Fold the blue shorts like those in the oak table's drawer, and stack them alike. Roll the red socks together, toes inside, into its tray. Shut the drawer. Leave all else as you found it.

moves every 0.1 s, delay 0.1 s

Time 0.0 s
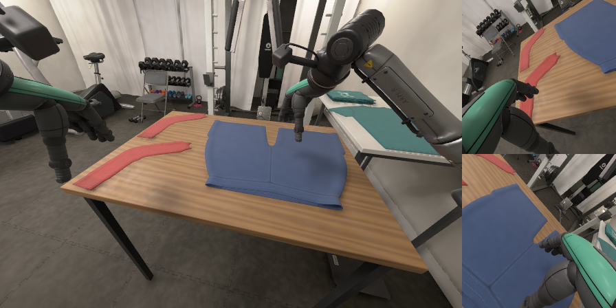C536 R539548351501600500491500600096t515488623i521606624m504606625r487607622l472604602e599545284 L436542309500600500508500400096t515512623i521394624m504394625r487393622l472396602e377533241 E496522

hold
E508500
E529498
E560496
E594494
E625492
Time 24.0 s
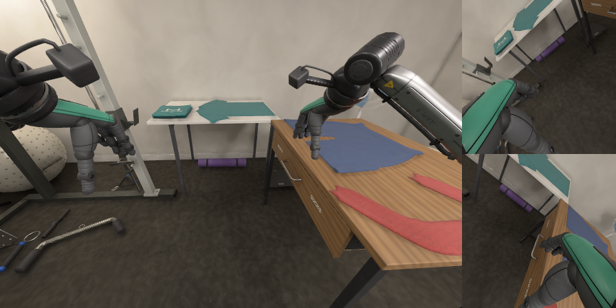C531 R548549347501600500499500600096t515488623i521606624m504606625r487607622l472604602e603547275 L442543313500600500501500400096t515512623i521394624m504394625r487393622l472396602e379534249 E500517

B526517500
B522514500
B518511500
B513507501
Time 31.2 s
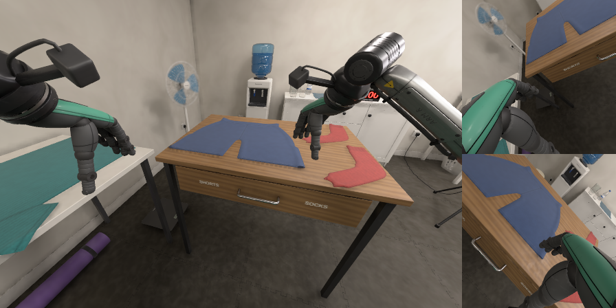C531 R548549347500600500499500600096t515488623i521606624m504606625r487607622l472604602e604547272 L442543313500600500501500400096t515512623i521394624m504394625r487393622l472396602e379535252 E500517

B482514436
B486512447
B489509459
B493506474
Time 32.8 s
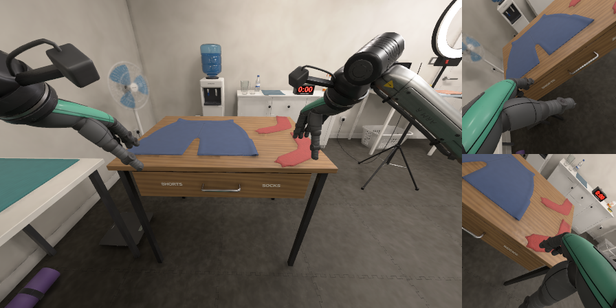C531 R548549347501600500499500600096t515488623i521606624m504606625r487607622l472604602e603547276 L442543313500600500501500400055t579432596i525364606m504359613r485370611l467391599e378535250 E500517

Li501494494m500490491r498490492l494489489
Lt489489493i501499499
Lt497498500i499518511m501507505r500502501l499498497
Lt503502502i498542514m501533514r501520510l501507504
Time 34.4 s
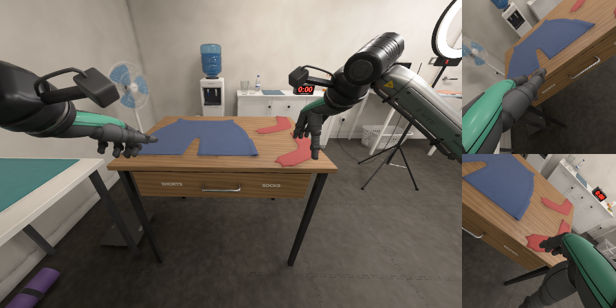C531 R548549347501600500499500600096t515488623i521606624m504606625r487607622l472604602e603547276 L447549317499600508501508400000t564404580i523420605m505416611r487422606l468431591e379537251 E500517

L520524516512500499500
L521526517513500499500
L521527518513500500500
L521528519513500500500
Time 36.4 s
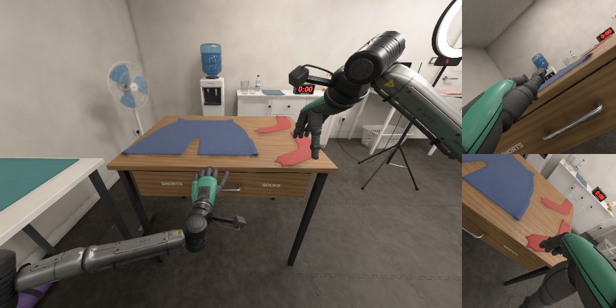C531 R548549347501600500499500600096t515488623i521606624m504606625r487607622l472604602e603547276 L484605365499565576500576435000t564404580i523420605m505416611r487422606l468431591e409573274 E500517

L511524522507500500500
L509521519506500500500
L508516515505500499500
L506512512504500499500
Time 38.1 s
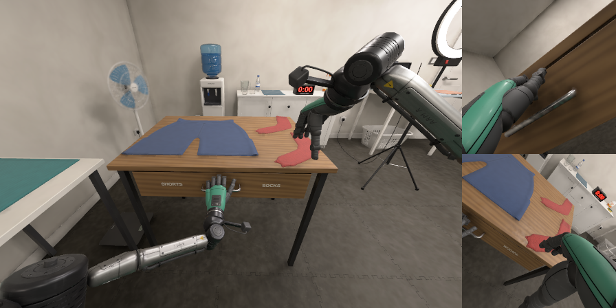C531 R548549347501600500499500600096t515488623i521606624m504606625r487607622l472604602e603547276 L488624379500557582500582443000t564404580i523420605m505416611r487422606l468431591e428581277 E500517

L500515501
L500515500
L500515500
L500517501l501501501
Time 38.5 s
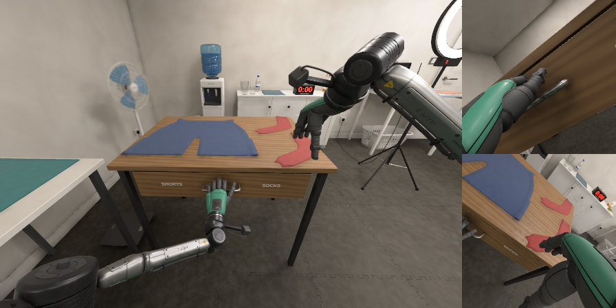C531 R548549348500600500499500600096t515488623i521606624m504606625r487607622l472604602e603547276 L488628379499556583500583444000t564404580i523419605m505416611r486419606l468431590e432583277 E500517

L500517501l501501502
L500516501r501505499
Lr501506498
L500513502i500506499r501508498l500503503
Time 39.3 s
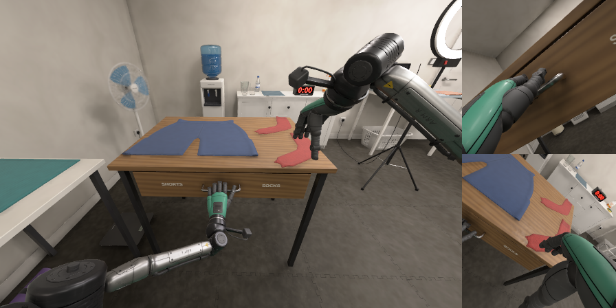C531 R548549348500600500499500600096t515488623i521606624m504606625r487607622l472604602e603547276 L488630380497556583500583444000t564404580i523417606m505416611r486418607l468432589e434584277 E500517

L499510493i500508497l500501504
L499510488r501511495l500501504
L500510482i500509496
L500509476i500510495r501512494l500500503
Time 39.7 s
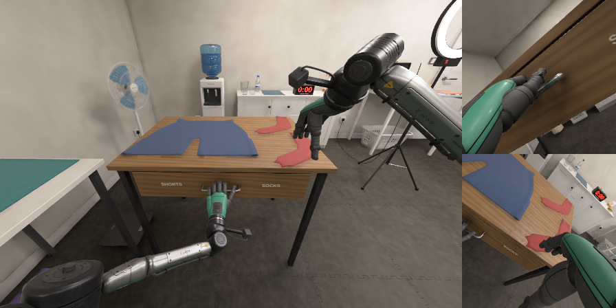C531 R548550348500600500499500600096t515488623i521606624m504606625r487607622l472604602e603547276 L488630376497557582500582443000t564404580i523416607m505416611r487417608l468432591e431584275 E500517

L500509474i499511495r501513494e485503493
L500510473r500513493e485503493
L500510473i499512494r500514493e486504492
L500510471r500514492e485505491
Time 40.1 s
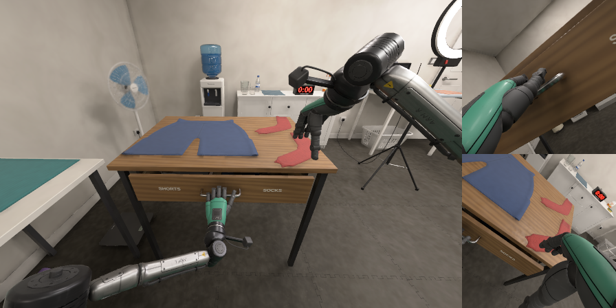C531 R548549348500600500499500600096t515488623i521606624m504606625r487607622l472604602e603547276 L488630369497557582500582443000t564404580i523416606m505416611r487417608l468433591e426585273 E500517

L500509471i500513493r501515491l500499502
L500509471
L500509472i500513493r501516490l500498503
L500509472i499513493
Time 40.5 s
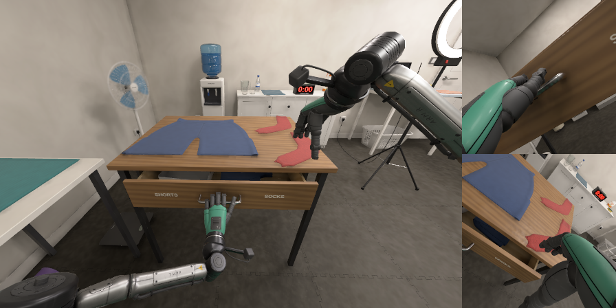C531 R548549347500600500499500600096t515488623i521606624m504606625r487607622l472604602e603547276 L488630360496557582500582443000t564404580i524417606m505416611r487418607l469433590e422586270 E500517

L500509471i499513493l499497503
L500509471i499514493
L500509471i499514492r500516490l499496504e490502491
L500509471e490501492
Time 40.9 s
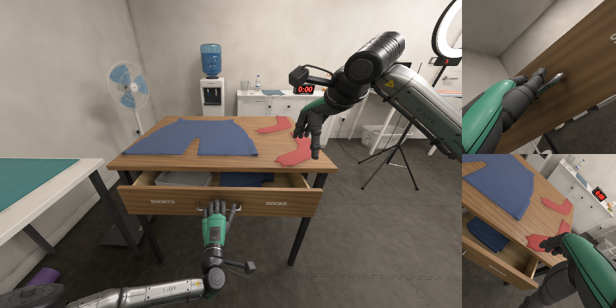C531 R548549347500600500499500600096t515488623i521606624m504606625r487607622l472604602e603547276 L488630349496557582501582443000t564404580i523418605m505416611r487419607l468433590e418588267 E500517

L500509471l499495505
L500509471
L500509471499504497500r501516491
L500509471l500494505
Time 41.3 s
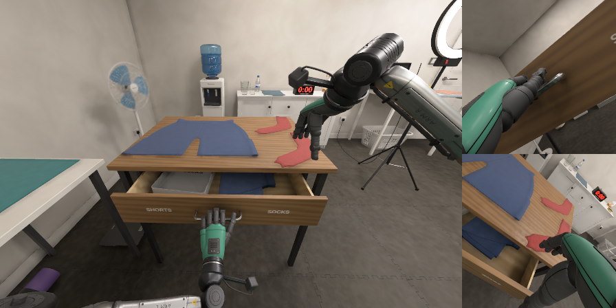C531 R548550348500600500499500600096t515488623i521606624m504606625r487607622l472604602e603547276 L488630341496557582501582443000t564404580i523419605m505416611r486419607l468433590e416589264 E500517

L500509471i499514492
L500509472r501517490l500493505
L501509472e492502493
L501509473l499493506e493501494
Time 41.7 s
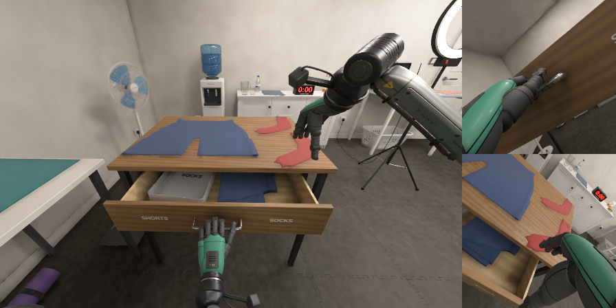C531 R548549348500600500499500600096t515488623i521606624m504606625r487607622l472604602e603547276 L488630331495557582501582443000t564404580i523419605m505416611r487419607l468433590e414590261 E500517

L501508475
L501508477l499493506
L501508480
L501508483r500518490
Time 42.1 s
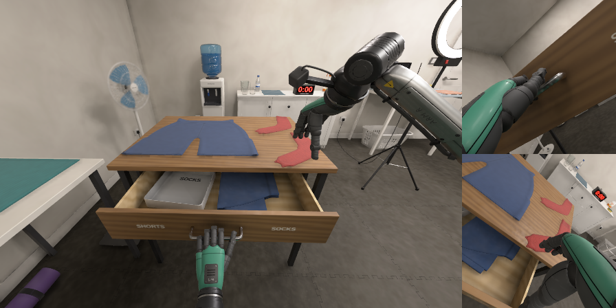C531 R548549348500600500499500600096t515488623i521606624m504606625r487607622l472604602e603547276 L488630324495557582501582443000t564404580i523419605m505416611r487419607l468432590e413591259 E500517

L501508487i500513492
hold
hold
Ll500493506
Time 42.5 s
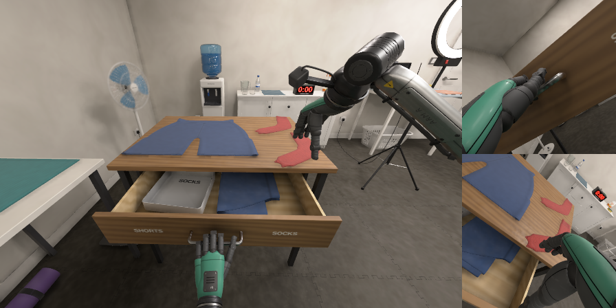C531 R548549348500600500499500600096t515488623i521606624m504606625r487607622l472604602e603547276 L488631322495557582501582443000t564404580i523419605m505416611r486420607l468432591e413592259 E500517

hold
Lr501518490
L501506491499505498500
L501505488
L501503483498505497500
L501501480497506497500i499512492
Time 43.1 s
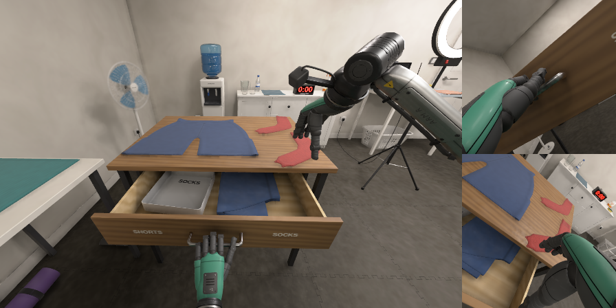C531 R548549347500600500499500600096t515488623i521606624m504606625r487607622l472604602e603547275 L488630320494559581502581441000t564404580i523420605m505416611r487420607l468433591e412592258 E500517

L501501478497506497500
L501501478498505498500l499491505e491497496
L502501477498505498500r501516490l499490505
L502501477498505497500i499511492
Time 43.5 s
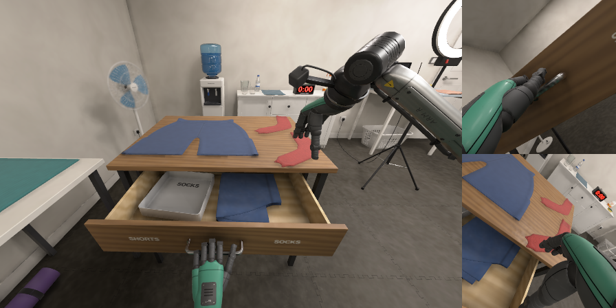C531 R548549347500600500499500600096t515488623i521606624m504606625r487607622l472604602e603547275 L488630313494562578502578438000t564404580i523421605m505416611r487421607l468434591e411592256 E500517

L501501477497506497500i500510492l500489505
L501501476497506498500r500515490
L502501476497505498500l499488505
L502501476498505498500i499510492
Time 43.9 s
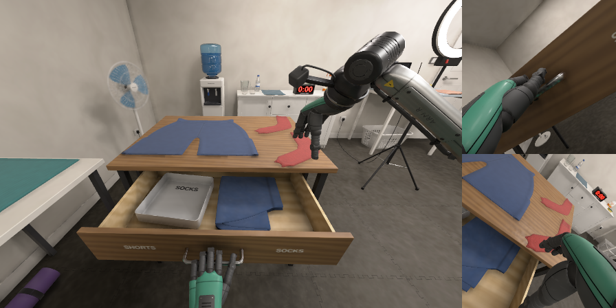C531 R548549347500600500499500600096t515488623i521606624m504606625r487607622l472604602e603547275 L488630306495565575502576435000t564404580i524420605m505416611r487421607l469434591e409593253 E500517

L502501476498505498500l499487505e493498496
L502501477498505498500r501515490
L502500481498505498500
L502500484l499487504
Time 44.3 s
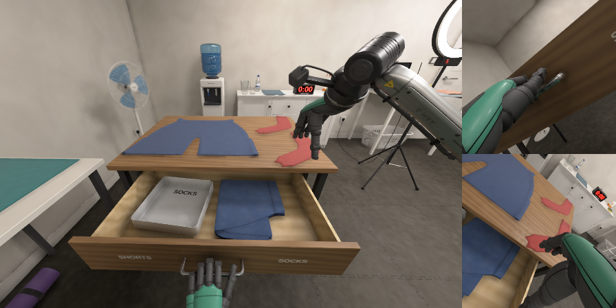C531 R548549347501600500499500600096t515488623i521606624m504606625r487607622l472604602e603547275 L488630299495568573502573432000t564404580i523419605m505416611r487420607l468433591e409594252 E500517

hold
L502500492500506498500l499486504
hold
hold
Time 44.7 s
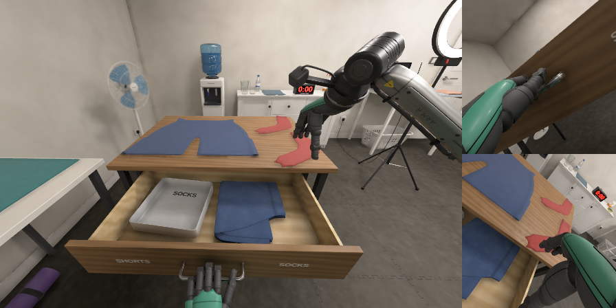C531 R548549347501600500499500600096t515488623i521606624m504606625r487607622l472604602e603547275 L488630298496569573502573432000t564404580i523419605m505416611r487420607l468433591e409594251 E500517

hold
E500508
E500531
Ll499486504 E500565
E500598
E500619
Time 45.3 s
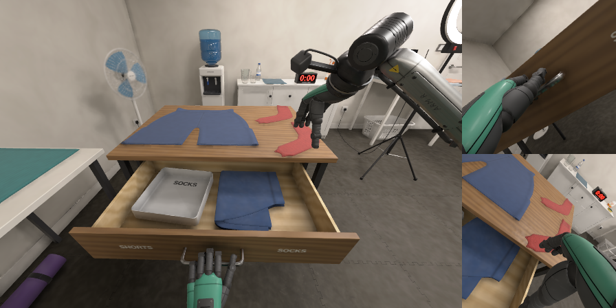C539 R548546349501600500499500600096t515488623i521606624m504606625r487607622l472604602e603544276 L488627299496569573503573432000t564404580i523419605m505416611r487420607l468433591e409591252 E500525

Lr500515490 E500621
Ll499486504 E500603
E500570
Lr500516490
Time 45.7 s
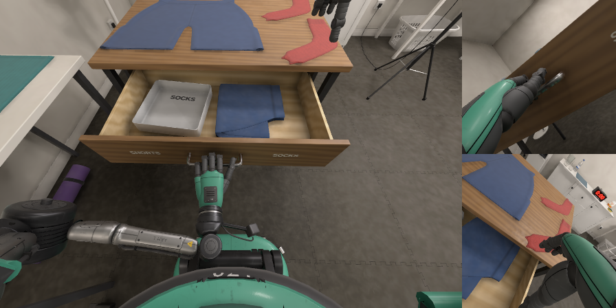C568 R548538356501600500499500600096t515488623i521606624m504606625r487607622l472604602e603535283 L488618306496569573502573431000t564404580i523419605m505416611r487419607l468432591e409582260 E500554

Ll499486504
hold
Lr501516490
hold
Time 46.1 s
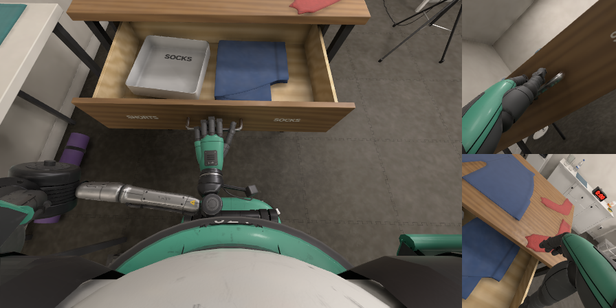C571 R548537357501600500499500600096t515488623i521606624m504606625r487607622l472604602e603534284 L488618307496569573502573431000t564404580i523419605m505416611r487419607l468432591e409581261 E500557

Li500512492
hold
L502500491499505498500i499513492
L502499487498505498500
L502499484497505499500
L501499484497506499500
L501499487i500513492l500486504
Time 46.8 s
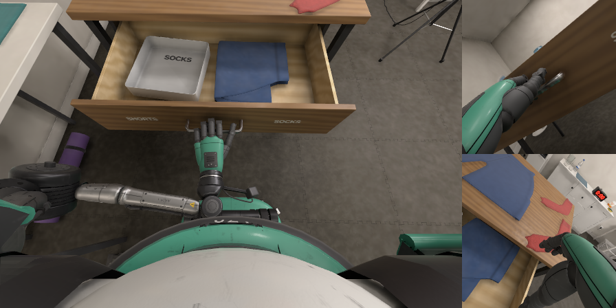C571 R548537357501600500499500600096t515488623i521606624m504606625r487607622l472604602e603535284 L488618304496571570503570429000t564404580i523419605m505416611r486419607l468432591e408582259 E500557

hold
L502499494500505499500
Lr501517490
hold
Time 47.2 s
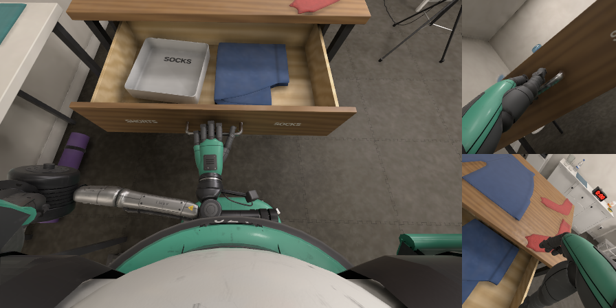C571 R548537357501600500499500600096t515488623i521606624m504606625r487607622l472604602e603535284 L488618302496572569503569428000t564404580i523419605m505416611r487419607l469432591e408582259 E500557

L502499493
L502499490499505499500
L502499486498505499500i499514492l499487504
L502499484498506498500
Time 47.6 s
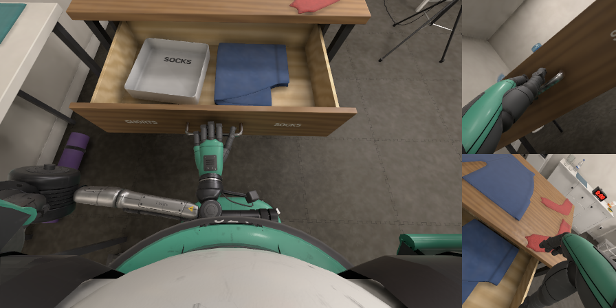C571 R548537357501600500499500600096t515488623i521606624m504606625r487607622l472604602e603534284 L488618301496573568503568427000t564404580i523419605m505416611r487419607l469432591e408582258 E500557

L502499486498506498500r500517490
L502499490
L502499493500505499500
hold
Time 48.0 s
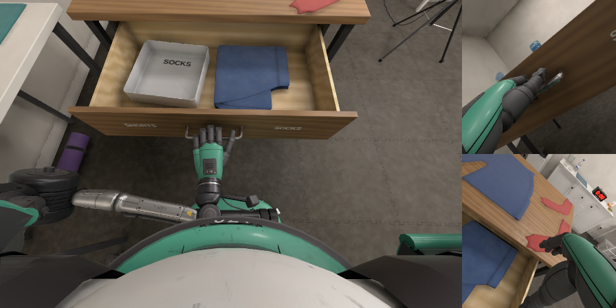C571 R548537357500600500499500600096t515488623i521606624m504606625r487607622l472604602e603535284 L488618299496575566503566425000t564404580i523419605m505416611r486420607l468432591e408582257 E500557

hold
L502499491500506498500
L502499487499506498500e494495500
L502498484498505499500
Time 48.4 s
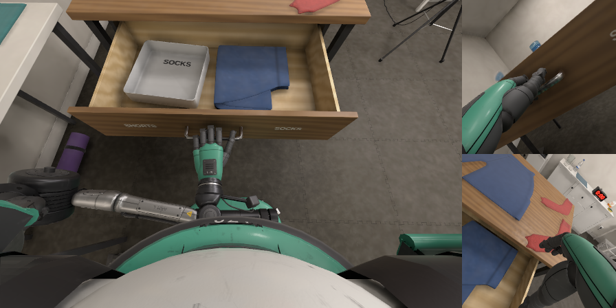C571 R548537357500600500499500600096t515488623i521606624m504606625r487607622l472604602e603534284 L488618297496575566503566425000t564404580i523419605m505416611r486420607l468432591e408582257 E500557

L502498485498505499500
L502498489
L502499492r501517490
hold
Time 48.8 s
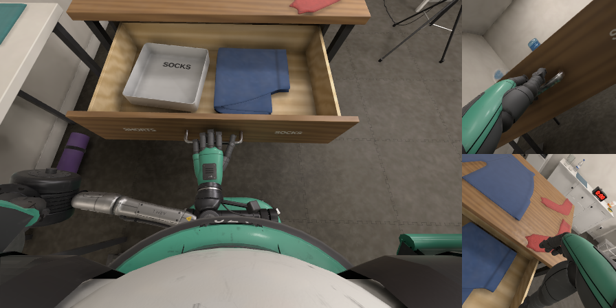C571 R548537357501600500499500600096t515488623i521606624m504606625r487607622l472604602e603535284 L488618295496577564503564423000t564404580i523419605m505416611r487420607l468432591e408583257 E500557

hold
L502498491499505498500
L502498487e492499492
L502498485l499488505e491500488
L502498486500506498500e491500488
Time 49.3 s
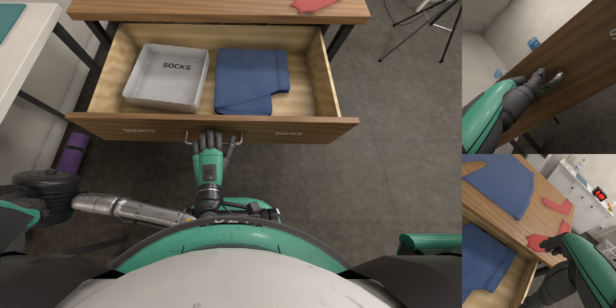C571 R548537357501600500499500600096t515488623i521606624m504606625r487607622l472604602e603535284 L488618293496578563503563423000t564404580i523419605m505416611r487420607l468432591e408584254 E500557

L502498489i500512492
L502499492500505498500
hold
Li499512492
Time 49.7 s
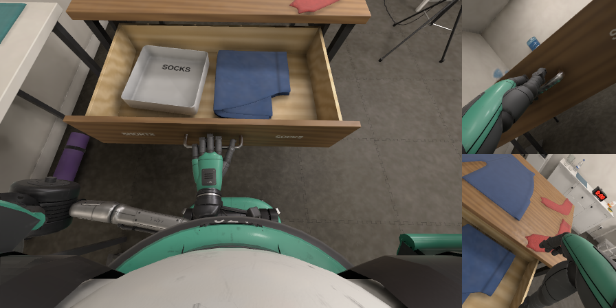C571 R548537357501600500499500600096t515488623i521606624m504606625r487607622l472604602e603534284 L488617291495578562503563422000t564404580i523420605m505416611r487420607l468433591e408584252 E500557

Ll500487504
L502499493
L502499490500506498500
L502498487499506498500
L502498486e493498492
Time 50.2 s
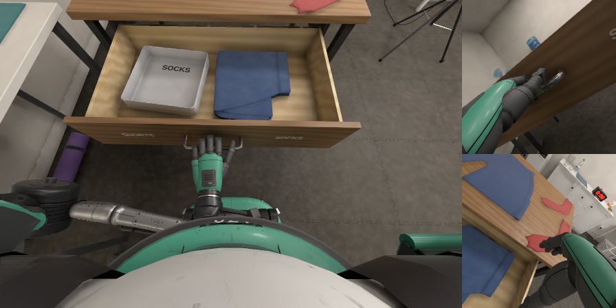C571 R548537357501600500499500600096t515488623i521606624m504606625r487607622l472604602e603534284 L488617289496579561503562421000t564404580i523419605m505416611r487420607l468432591e407584252 E500557

L502498488e493498491
L502498488500505498500i499512492
hold
hold
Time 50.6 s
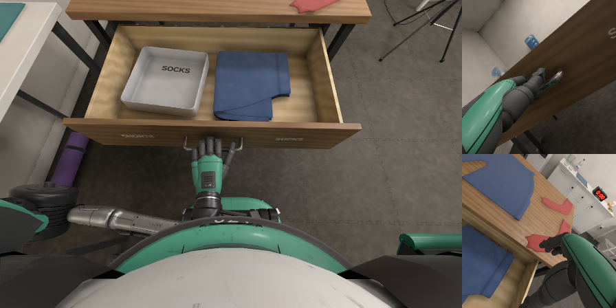C571 R548537356501600500499500600096t515488623i521606624m504606625r487607622l472604602e603534284 L488618288496580560502560420000t564404580i523418605m505416611r487420607l468431591e407585249 E500557

Ll499489505
hold
L502498493i500514492l499490505
L502497496r501517490
L502495499r501516490
L502492500
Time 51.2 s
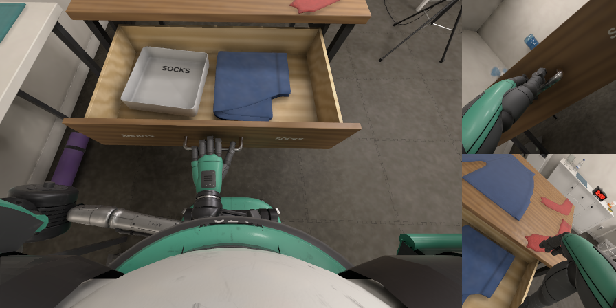C571 R548537357501600500499500600096t515488623i521606624m504606625r487607622l472604602e603534284 L488618289496580560502560420000t564404580i523419605m505416611r487421608l468432591e407585250 E500557

L502488500l499489505
L502483500
L502479499i499510492r500512490l499486505
L503475498i499508492l499485505
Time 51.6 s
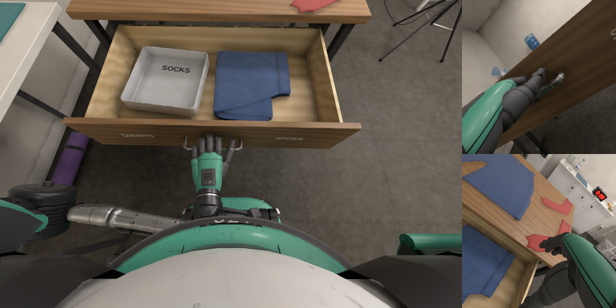C571 R549537356501600500499500600096t515488623i521606624m504606625r487607622l472604602e603534284 L488616289495581559503559419000t564404580i523424606m505416611r487425608l469437591e406584250 E500557

L503473497r500509490l499482504
L502478494i499506493r501509490l498483503
L501493496501504500500i500494504r500498500l500503497
L503498500501505500500i501490507r500492504l500510497
